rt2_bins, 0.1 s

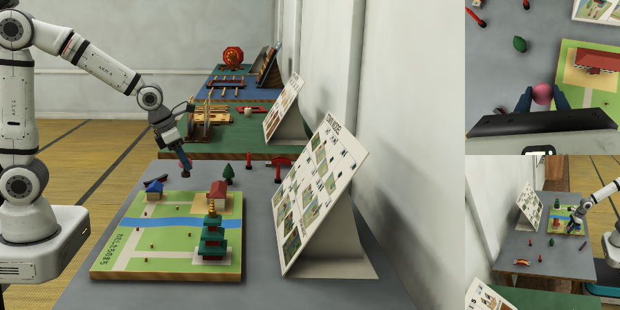R 496 104 95, 41 12 -90, 27 -96 -1, 40. Base. Camera 673 -1194 495, -3 96 -28, 100 3 0

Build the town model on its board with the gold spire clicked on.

0 128 109 129 128 128 120 184 128 128 128
